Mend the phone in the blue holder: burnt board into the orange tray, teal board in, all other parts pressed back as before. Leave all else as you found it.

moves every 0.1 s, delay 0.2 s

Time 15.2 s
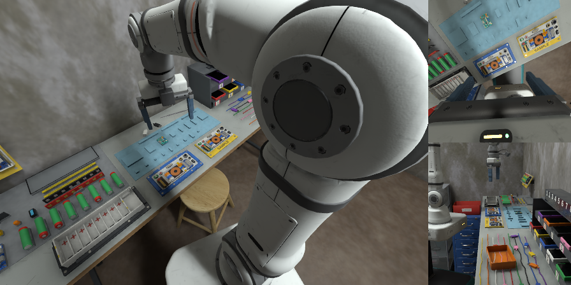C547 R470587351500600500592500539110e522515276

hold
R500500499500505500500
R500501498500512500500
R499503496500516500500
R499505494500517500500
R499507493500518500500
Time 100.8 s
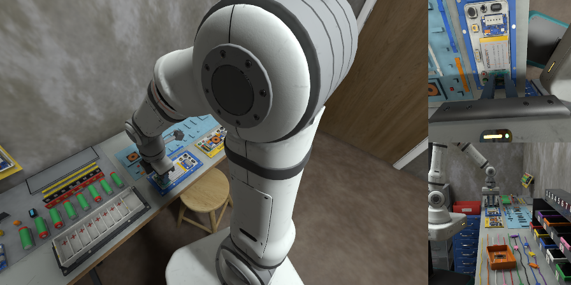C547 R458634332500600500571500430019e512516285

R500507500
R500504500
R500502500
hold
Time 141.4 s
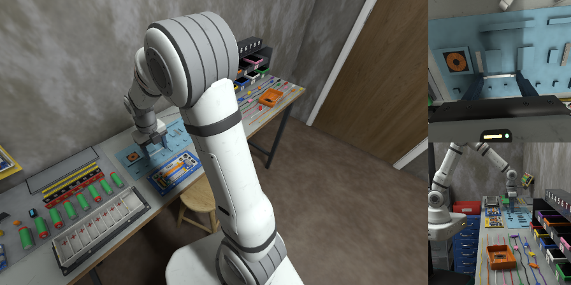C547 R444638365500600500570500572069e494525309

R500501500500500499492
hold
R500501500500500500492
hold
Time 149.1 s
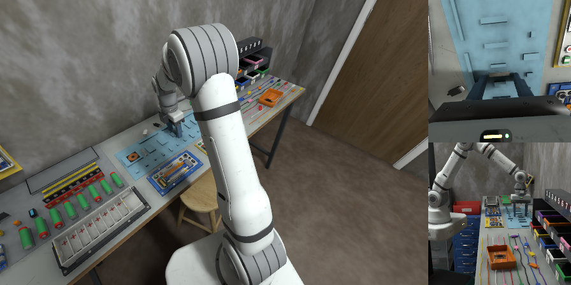C547 R458639393501600500571499430057e496532324

hold
R500500500500500500497
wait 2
R500500500500500500497
R500500500500500500497
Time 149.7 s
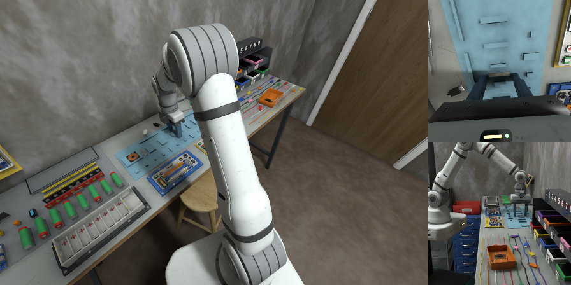C547 R458639393501600500571499430054e496532324

R500500500500500500497
R500500500500500500497
R500500500500500500497
R500499500500500500497
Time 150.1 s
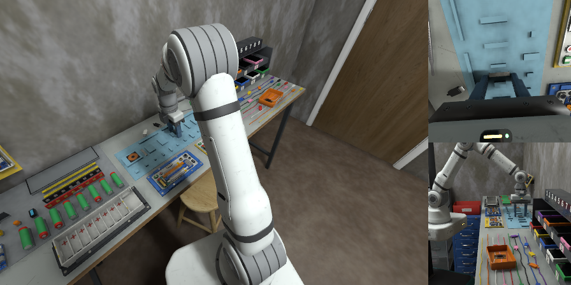C547 R458639393501600500571499430048e496532324

R500499499500500500497
R500500499500500500497
R500500500500500500497
hold
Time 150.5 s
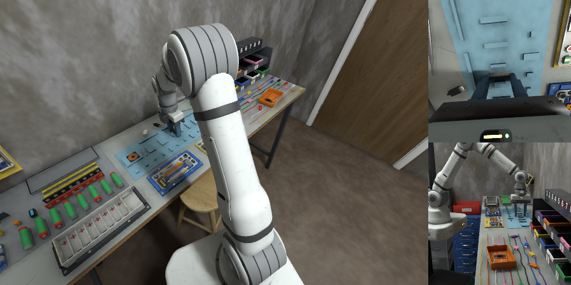C547 R458639393501600500571499430043e496532324

R500500500500500500497
hold
R500500500500500500497
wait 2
R500493500
R501485498
R504482490
R507485479
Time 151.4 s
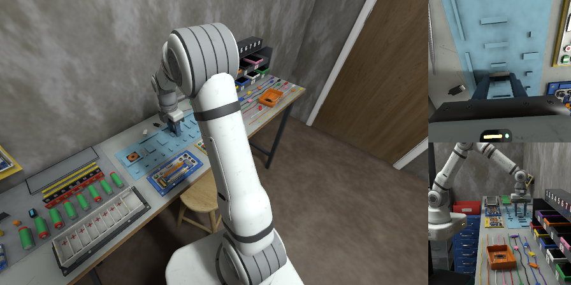C547 R458637393501600500571499430042e496531323

R510489466
R513492456
R515495450
R516498448
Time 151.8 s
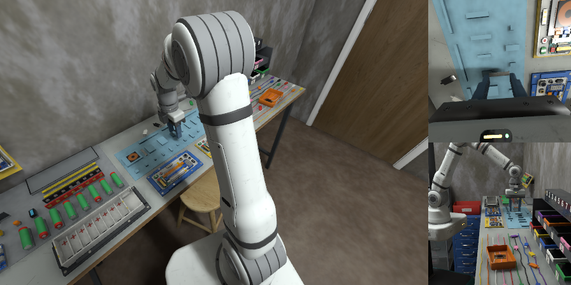C547 R462631382501600500571499430042e500526315

R516500447
R516500449
R514501457
R510503466
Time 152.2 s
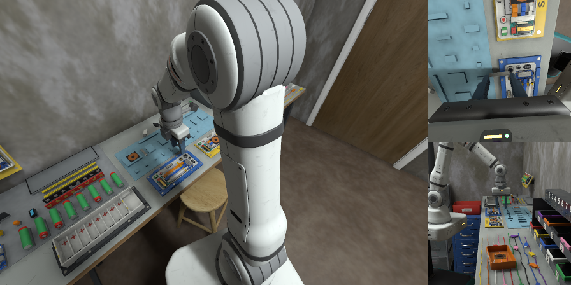C547 R468631360501600500571500430042e508519299

R506506478
R504507487
R502506494
R501504498
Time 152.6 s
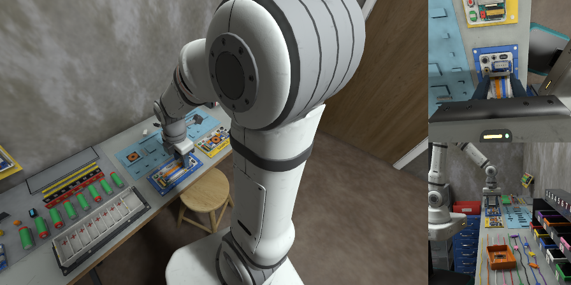C547 R472633347501600500571499430042e514516289

hold
hold
hold
R499502500
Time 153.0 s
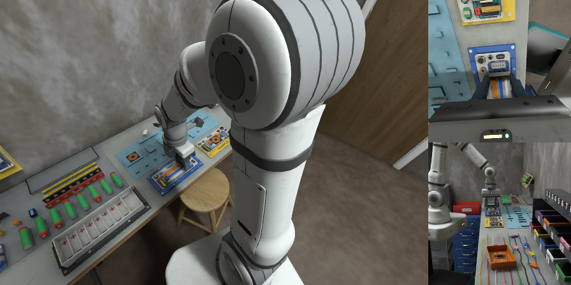C547 R473634346501600500571499430042e514516288

R499505500
R500506500
R501505500
hold
hold
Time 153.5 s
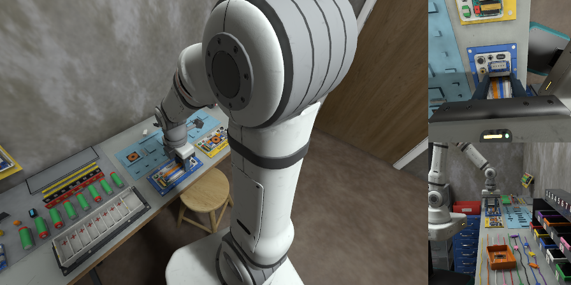C547 R473636346501600500571499430042e513517289

hold
R500500500500500500505
hold
hold
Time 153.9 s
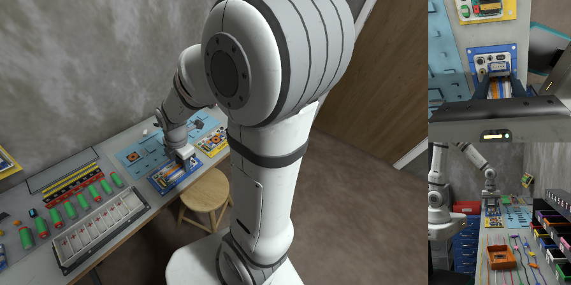C547 R473636346501600500571499430042e513517290

hold
hold
R500494501
R498488501
R491487504500500500503
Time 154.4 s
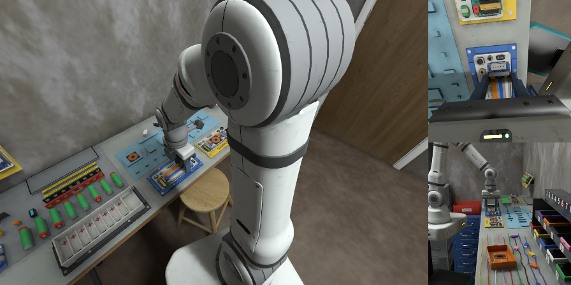C547 R473636346501600500571499430047e513517290

R481490508
R469494514
R461496517
R456499520
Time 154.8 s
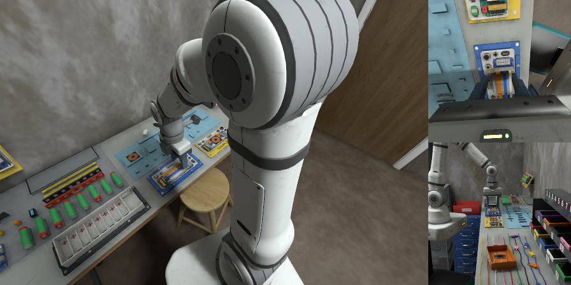C547 R469632348501600500571499430050e512517290

R453500521
R453501522
R455501521
R462504517
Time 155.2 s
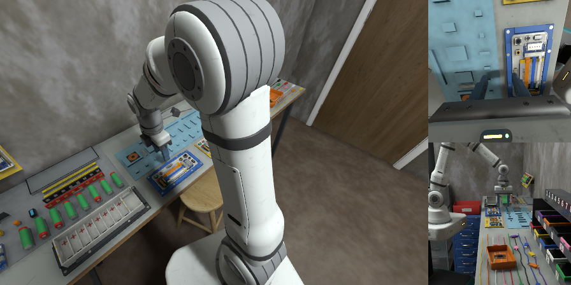C547 R451631356501600500571499430050e502520299

R469506513
R480508509
R488510505
R495512502
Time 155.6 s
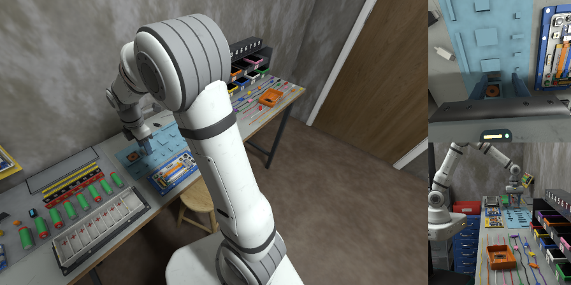C547 R434632364501600499571499430050e490526308

R499513501
R501511500
R500506500
R500502500
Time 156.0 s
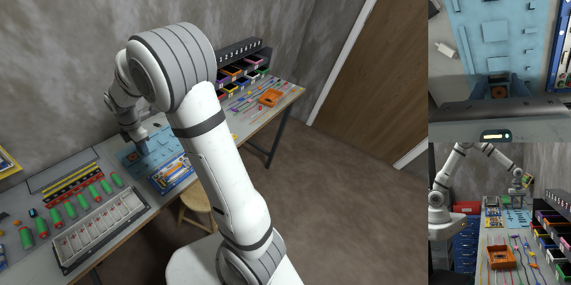C547 R431637365501600500571499430050e487529311

hold
hold
hold
R500500500500500500497
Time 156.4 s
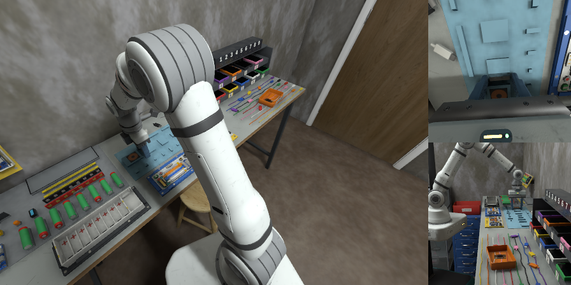C547 R431639365501600500571499430050e486529311

hold
R500500500500500500497
R500499499500500500497
hold
R500500500500500500497
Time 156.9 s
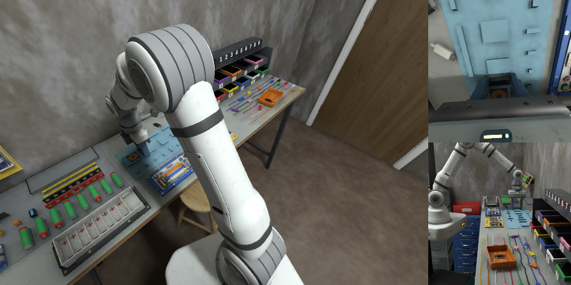C547 R431639365501600500571499430044e486529311

hold
R500500500500500500497
hold
R500500500500500500497
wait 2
R500493500
R501485499
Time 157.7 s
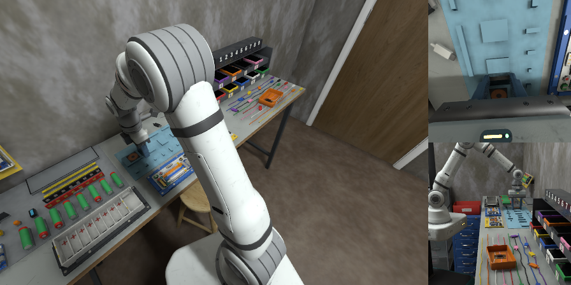C547 R431639365501600500571499430042e486529311

R506482493
R512485485
R520489476
R527492470
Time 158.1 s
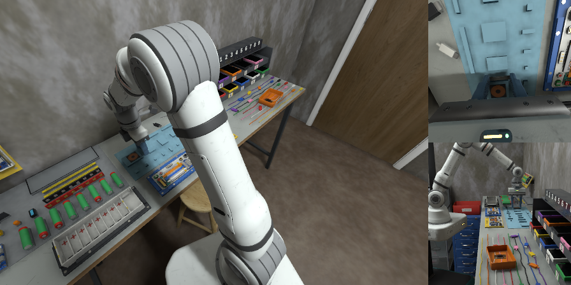C547 R432634364501600500571499430042e489527309

R531496465
R532498463500500500500
R532500463
R531500465
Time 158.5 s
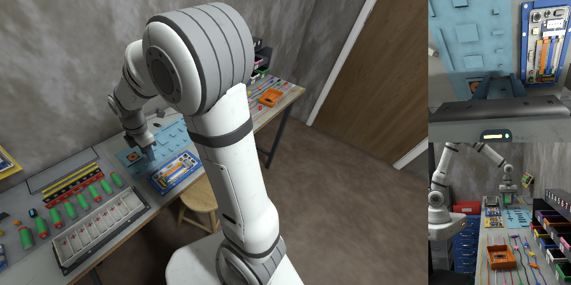C547 R442631352500600500571500430042e498521299

R526502470
R521504476
R514506485
R508507491
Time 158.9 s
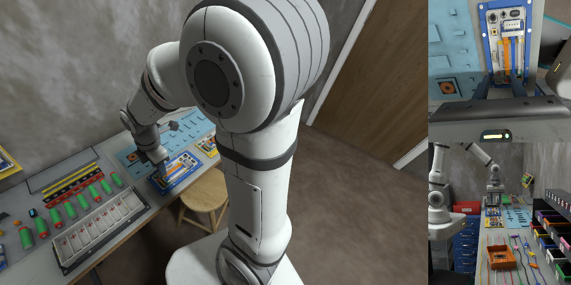C547 R455631338500600500571500430042e510517288

R503506496
R501505499
hold
hold
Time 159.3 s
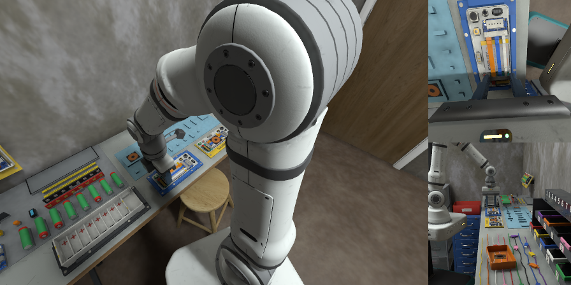C547 R459634333500600500572500430042e512516285

hold
R500501500
R500503500
R500505500
R500505500
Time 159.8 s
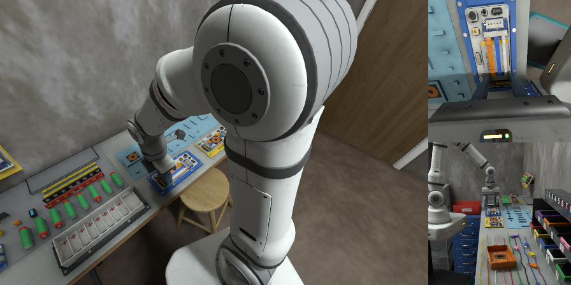C547 R459635333500600500571500430042e512516286

hold
hold
hold
R500500500500500500505
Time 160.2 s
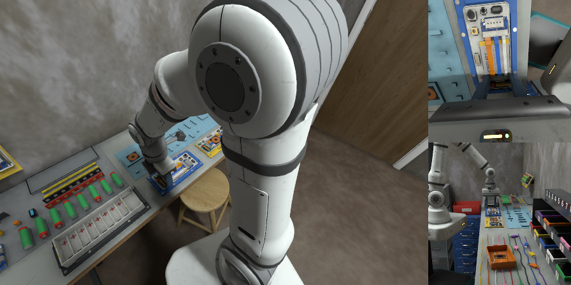C547 R459636333500600500571500430042e511516286

hold
hold
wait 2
R500493500
R499488500
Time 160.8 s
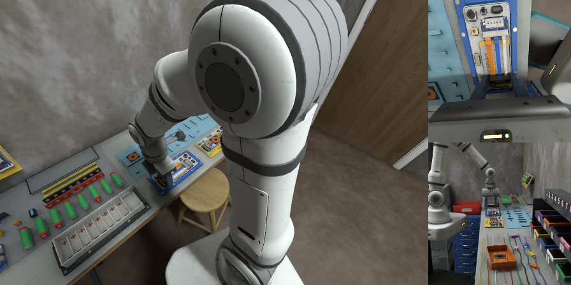C547 R459636333500600500571500430047e511516286

R492487505
R484491512
R474494519
R466496524
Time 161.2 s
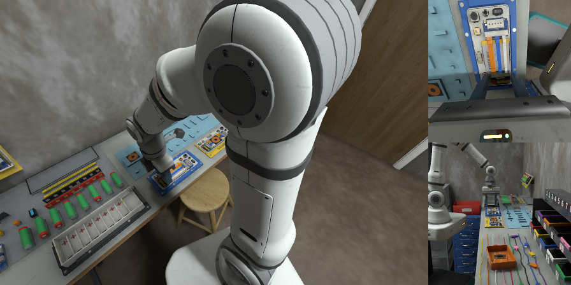C547 R458632334500600500572500430047e512516286

R461498528
R459500529
R459501529
R460502527
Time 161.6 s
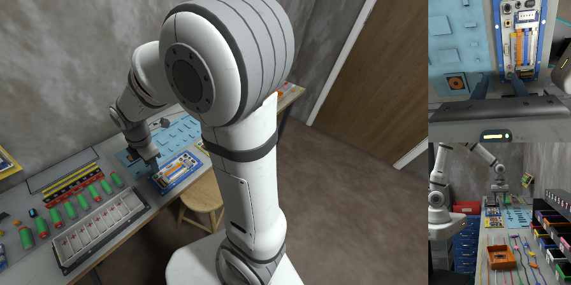C547 R445630343501600500571499430047e502519294

R467504524
R474506519
R483508512
R490510507
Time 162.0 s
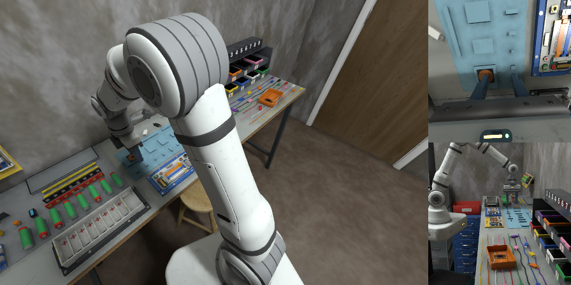C547 R429631355501600500572499430047e489525304

R496510503
R499509501
R500507500
R500505500
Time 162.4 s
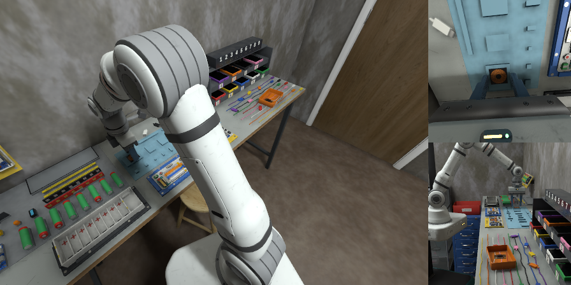C547 R423635358501600500571499430047e484529308

hold
hold
R500501500500500500497
hold
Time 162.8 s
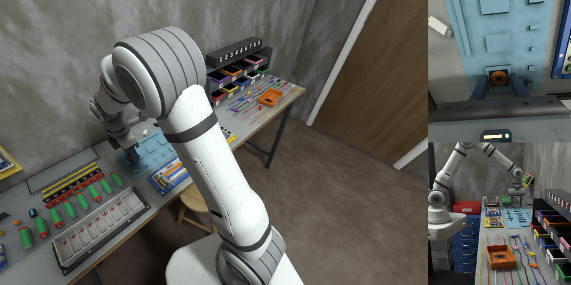C547 R423637359500600500571500430047e483529309

hold
R500501500500500500497
hold
R500501500500500500497
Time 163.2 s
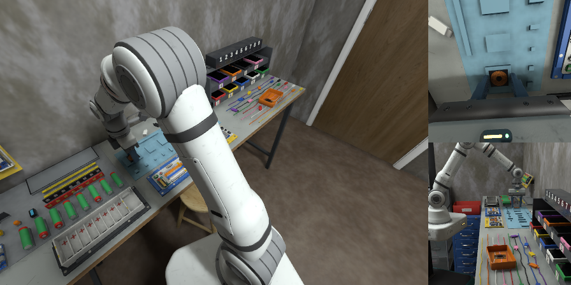C547 R423637359500600500572500430041e483529309

hold
R500501500500500500497
hold
R501501500500500500497
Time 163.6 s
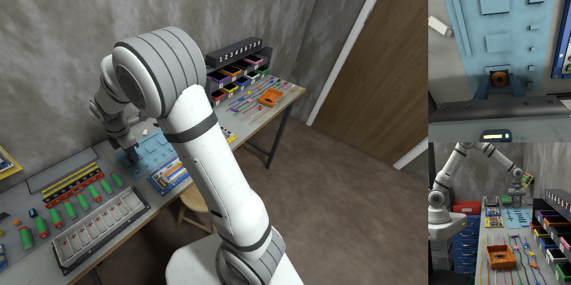C547 R423637359500600500572500430037e483529309

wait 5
R500500500
hold
hold
hold
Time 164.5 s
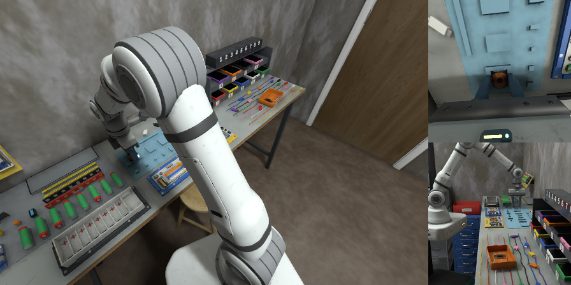C547 R423637359500600500572500430035e483529309

hold
R500494500
R502488499
R509486496
R519487492
R532490487
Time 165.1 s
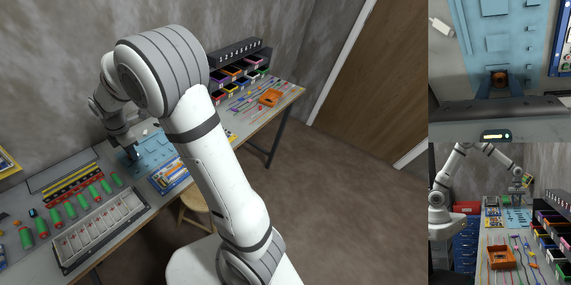C547 R424634358500600500572500430035e484528308

R542492483
R547496481
R549498480
R549500480
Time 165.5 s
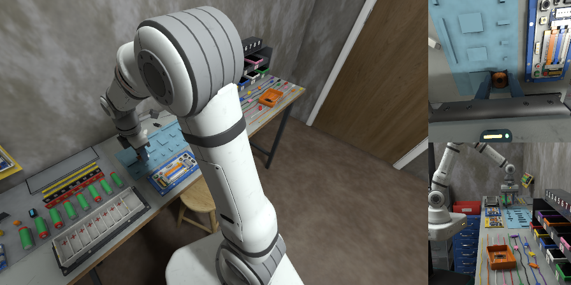C547 R438631352500600500572500430035e494523301

R548500481
R541502484
R532505487
R521507491
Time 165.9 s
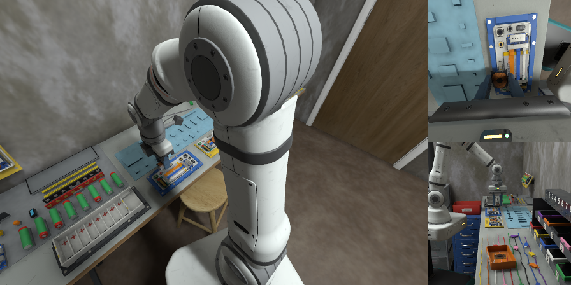C547 R459631344500600500572500430035e508517291

R513508495
R506507498
R502505499
R499502500
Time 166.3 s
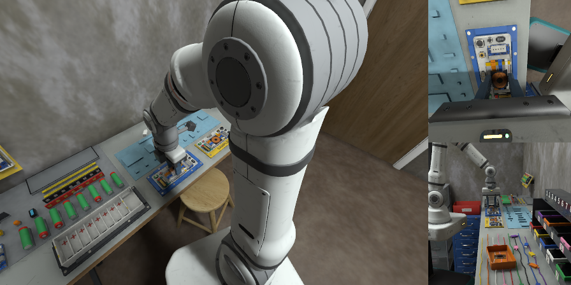C547 R467634341500600500572500430035e513516287

hold
hold
hold
R500501500
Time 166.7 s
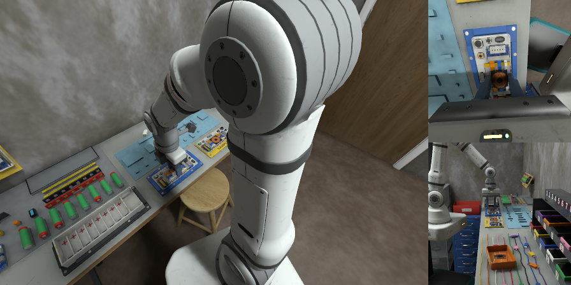C547 R467635341500600500572500430035e513516287

R500502500
R500502500
R500502500
hold
hold
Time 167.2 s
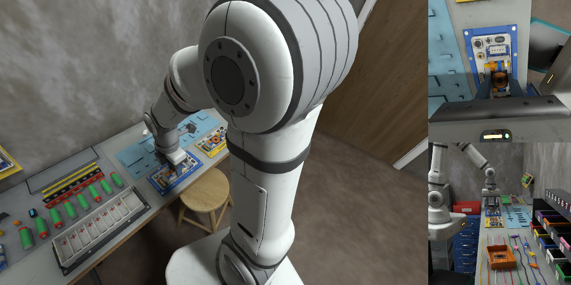C547 R467635341500600500572500430035e513516288

hold
R500500500500500500505
hold
hold
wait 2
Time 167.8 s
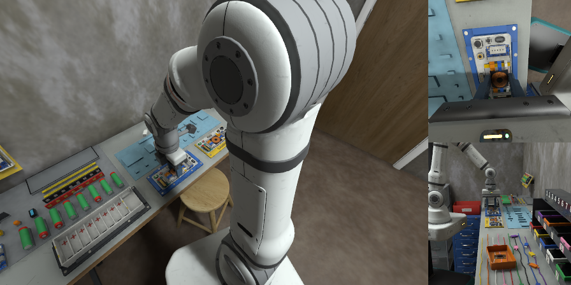C547 R467636341500600500572500430040e512516288

hold
R500500500500500500504
hold
hold
hold
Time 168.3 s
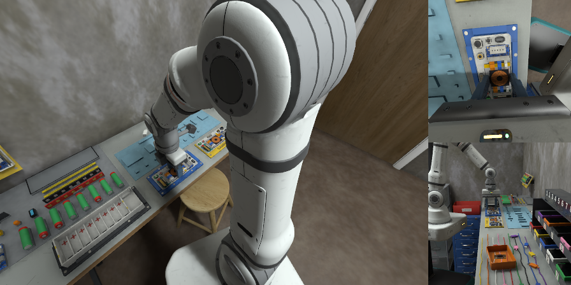C547 R467636341500600500572500430044e512516288

R500496500
R500493500
hold
R500498500
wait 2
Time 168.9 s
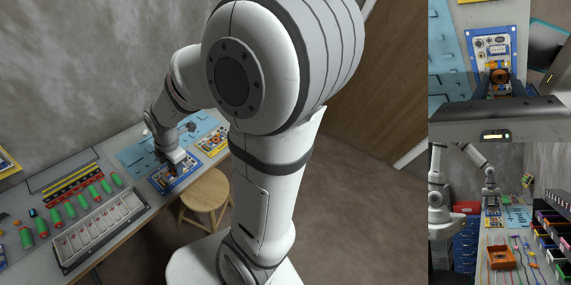C547 R467634341500600500572500430044e513516287

R506499505500500500463
R513499511
R517499516
R517500517
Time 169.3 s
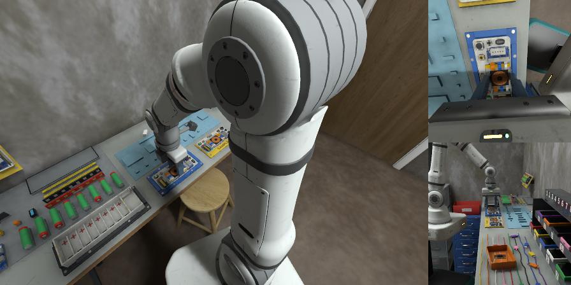C547 R468634342500600500572500430044e513516287

R513501513
R508502508
R504503503
R501504501
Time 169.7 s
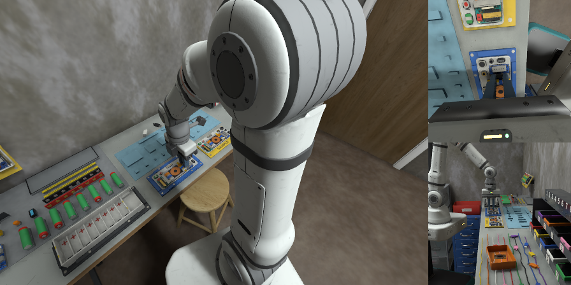C547 R474634348500600500572500430009e514516289

R500507500
R500509500
R500511500
R500515500
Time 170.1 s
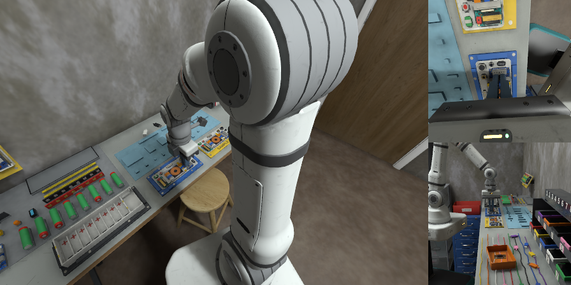C547 R475635349500600500572500430003e513517290

hold
R500516500
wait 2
R500508500
R500501500
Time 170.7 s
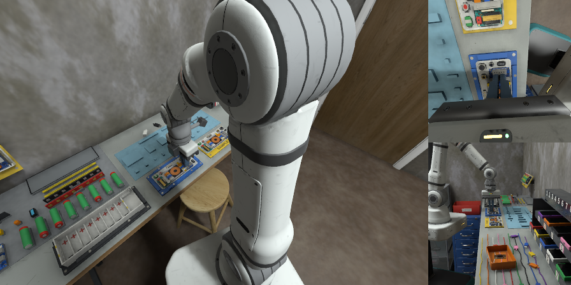C547 R475636350499600500572501430003e513517291

R500497500
R499495499
R494495493
R486496486
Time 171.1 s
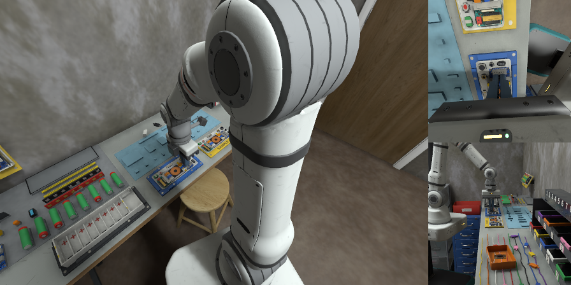C547 R475635349500600500572500430003e514517290

R478498477
R472499472
R473500473
R478501477
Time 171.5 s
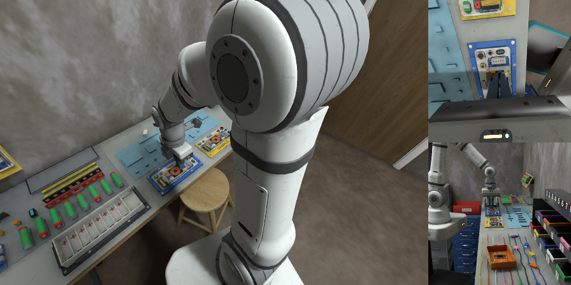C547 R470633343500600500572500430003e514516287

R485501484
R491502491
R496503496
R498505499
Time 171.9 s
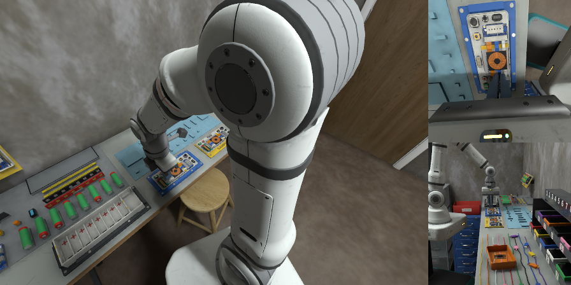C547 R460634334501600500572500430003e513516285

R500507500
R500509500
R501511500
R501515500
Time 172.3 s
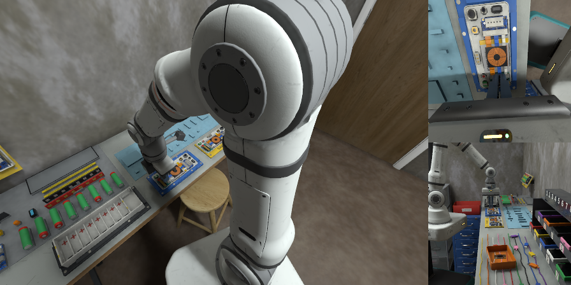C547 R459635333500600500572500430003e511516286

hold
R501516500
hold
hold
